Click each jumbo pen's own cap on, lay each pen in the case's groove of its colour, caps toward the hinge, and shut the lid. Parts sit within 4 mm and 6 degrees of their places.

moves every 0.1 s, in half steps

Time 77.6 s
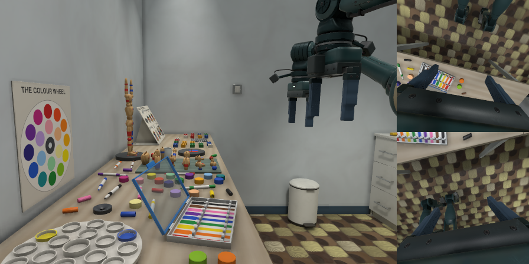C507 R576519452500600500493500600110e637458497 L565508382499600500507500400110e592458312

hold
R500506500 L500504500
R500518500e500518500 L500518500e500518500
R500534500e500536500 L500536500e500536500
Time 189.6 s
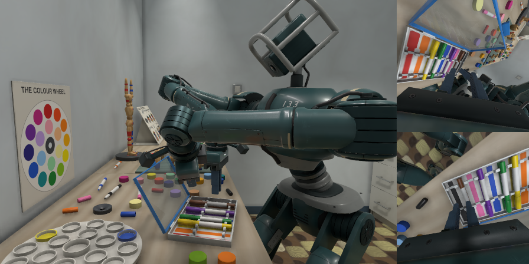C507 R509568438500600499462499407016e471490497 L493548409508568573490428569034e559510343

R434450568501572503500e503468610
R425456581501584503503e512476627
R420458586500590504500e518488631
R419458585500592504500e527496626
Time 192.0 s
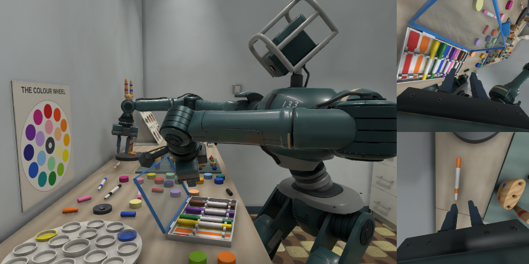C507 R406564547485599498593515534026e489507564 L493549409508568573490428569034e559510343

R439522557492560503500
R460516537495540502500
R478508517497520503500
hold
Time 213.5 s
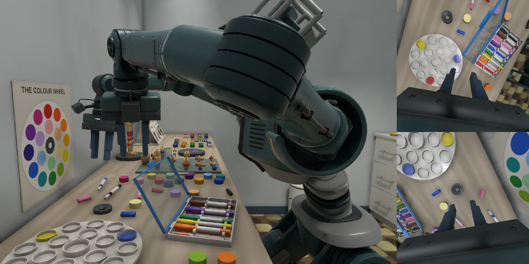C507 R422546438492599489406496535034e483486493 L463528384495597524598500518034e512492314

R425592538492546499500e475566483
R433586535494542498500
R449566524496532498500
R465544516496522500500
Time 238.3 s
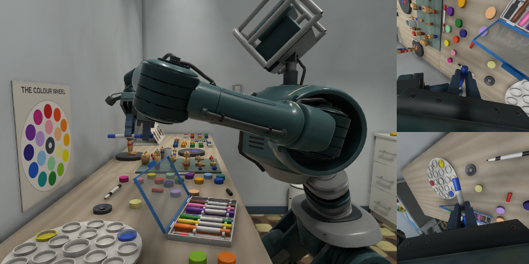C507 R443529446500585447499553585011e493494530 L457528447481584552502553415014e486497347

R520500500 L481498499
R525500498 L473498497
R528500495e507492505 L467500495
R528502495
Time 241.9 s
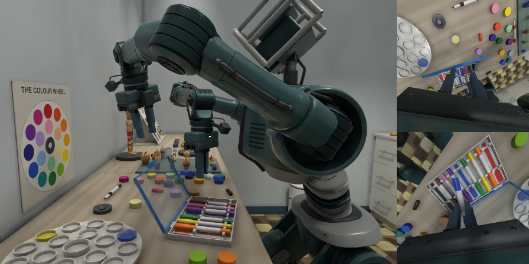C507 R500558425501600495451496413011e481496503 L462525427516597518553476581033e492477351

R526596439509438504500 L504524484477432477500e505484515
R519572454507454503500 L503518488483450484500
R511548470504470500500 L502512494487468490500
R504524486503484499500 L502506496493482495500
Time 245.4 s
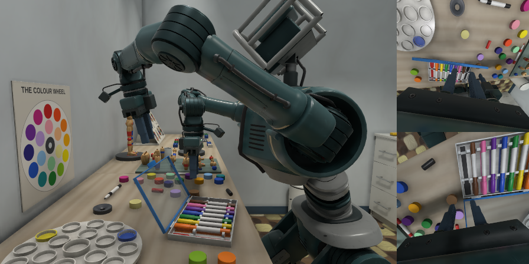C507 R492561453502600499490500401034e490502528 L462528430521597514520482596027e491476360

R461500618501490503500 L500506608
R462500616501490503500e590514596 L499514610
R462500616502490501500 L500538598
R462500610500490500500 L500564576
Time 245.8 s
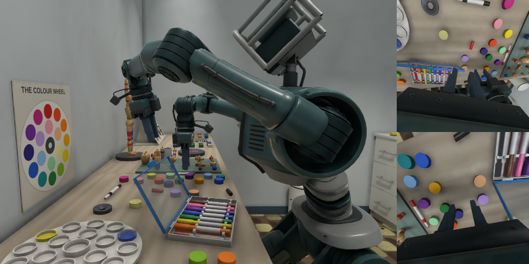C507 R485561475501600499496499400034e508506549 L462531451521597513521483596026e488480380

R469500593502492501500 L499592558
R477500571501494503500 L500610546
R487500542 L499612539e487552540
R492500518 L500602535
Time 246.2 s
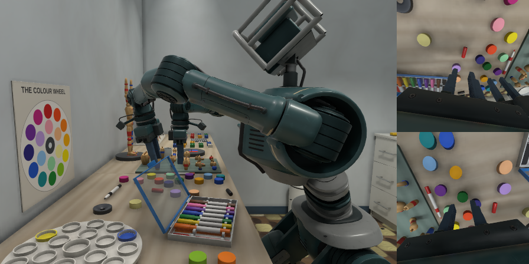C507 R479561494500600499502499400034e520509557 L462554464521597513521482596026e485491391

L500578526499502502500
L500552515
L501524509
L501508503
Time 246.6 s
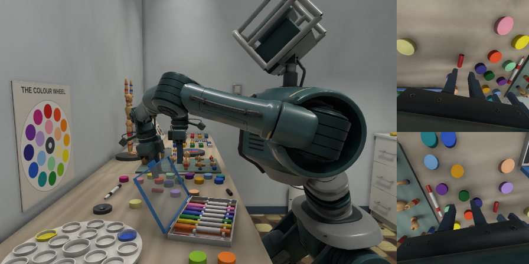C507 R479561495500600500501500400034e520509557 L462566468521597513522483596026e484497396

R500500500
hold
L498500499500500500503
L497510501498498506500
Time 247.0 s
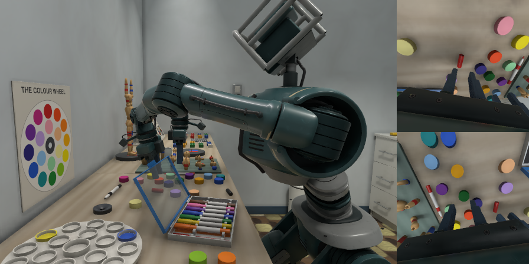C507 R479561495500600500502500400034e520509557 L462566468521597513522483596027e484497395

L496524500492498514504
L496540500486498522500
L496550500483496525500
L498550499486496522500e503514523
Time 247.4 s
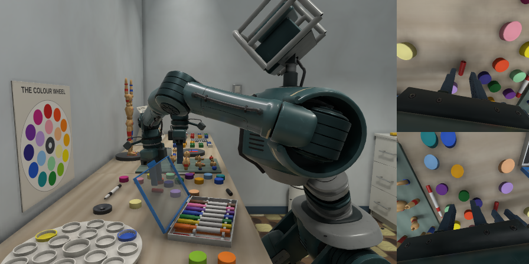C507 R479561495500600500501500400034e520509557 L461574468507600504521494598033e486497400

L501540498492498514500e495526507
L503528497497500507500e493524497
L503518499e494518498
L502508501500500500500
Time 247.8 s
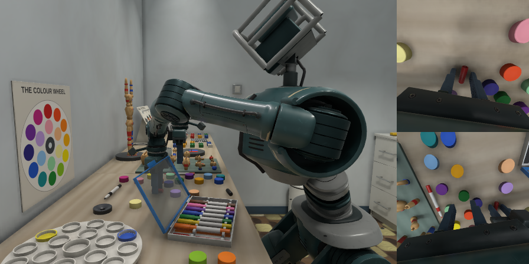C507 R479561495500600500501500400034e520509557 L461580468500600500521500598033e485501400

hold
hold
L500500500500500500468
hold
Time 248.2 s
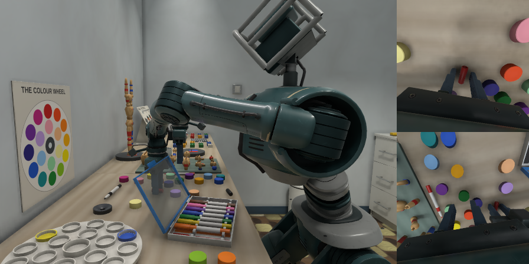C507 R479561495500600500501500400034e520509557 L462581468500600500520500598028e485502400

hold
hold
hold
hold
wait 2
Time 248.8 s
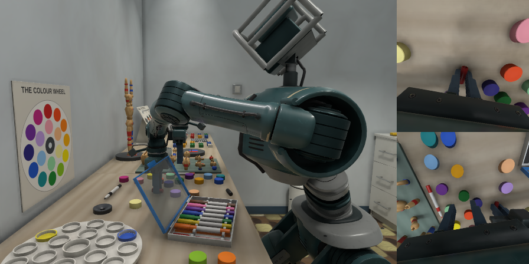C507 R479561495500600500501500400034e521509557 L462581468500600500520500598014e485502400

R499504519 L497486501
R497510542 L493470501
R495518574 L495448502500506500500
R493522595 L503432499503516499500
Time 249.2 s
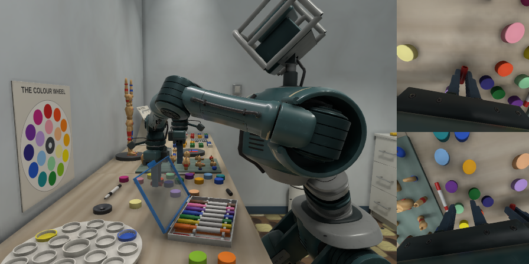C507 R478564506500600500501500400034e527511560 L461573468500600501524499597014e485499400

R493522595 L531422494505532498500
R494516576500498500500 L562422487507548499500
R496510546 L588424483511562500500
R498504521 L602424480513570501500
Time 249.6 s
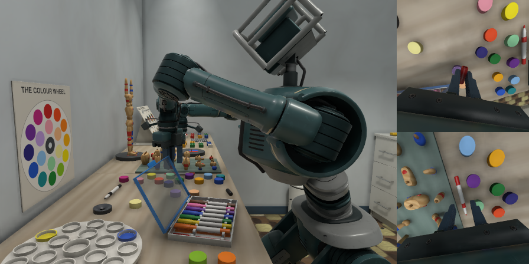C507 R477567520500600499502499400034e538514564 L475556465501600507558494581014e486488391

R500500506 L605426477514574502500
R499500502 L604430475514576502500
L591442469514578504500
L573458461515582506500
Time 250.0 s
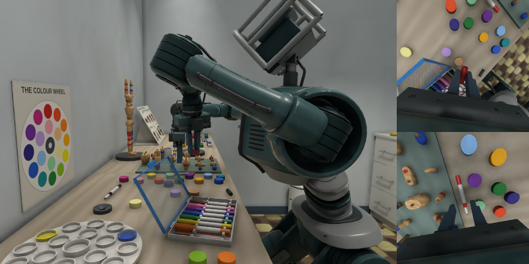C507 R477567520500600500502500400034e538514564 L495543459503599516592491537014e487481378

L549478451518584510500
L531492442519586512500
L524500438520586515500e495536415
L521502439521586517500e500538413
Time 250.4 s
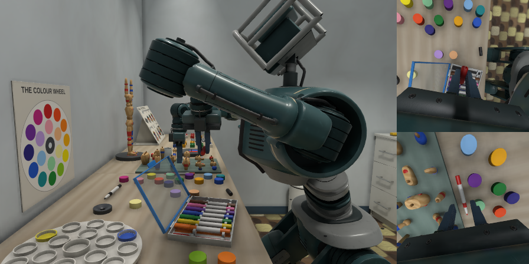C507 R477567520500600500502500400034e538514564 L502541447506596526597501474014e485486361

L519502439520586519500
L511502433521586522500
L492508427522586525500
L468512421521582526500
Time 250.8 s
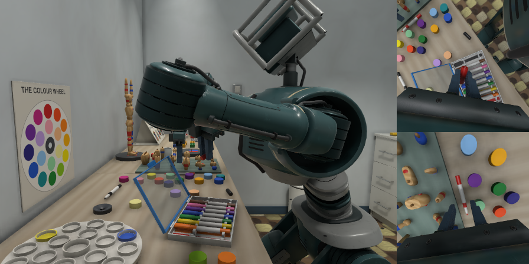C507 R477567520500600500502500400034e538514564 L503542432509593537561524425014e488498341

L445518414522580529500e543602399
Re502500501 L430522410522578531500e551626411
L422526408521576533500e557614426
L422524413521572533500
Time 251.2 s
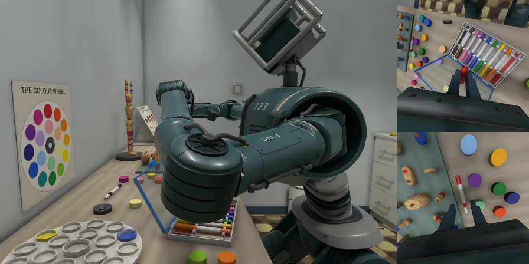C507 R477567520500600500502500400034e538514564 L488546413511588545506545411014e499521322

L440518431517556527500
L459510454511538520500
L479506478506520511500
hold
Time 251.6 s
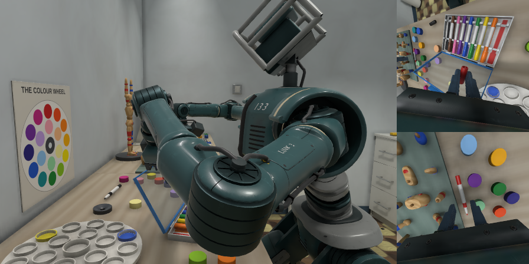C507 R477567520500600500502500400034e538514564 L481549404512586549479550416014e506527315

hold
hold
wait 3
L499498502
hold
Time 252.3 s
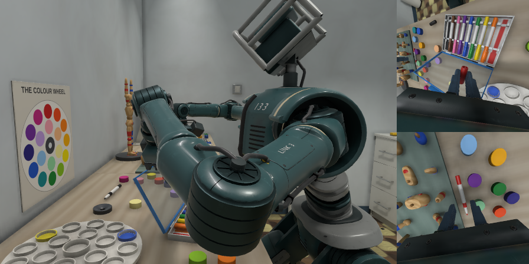C507 R477567520500600500502500400034e538514564 L481548405512586549479550416014e506527315

hold
hold
R500510500500500500496
R502524501500500500487
R503540499
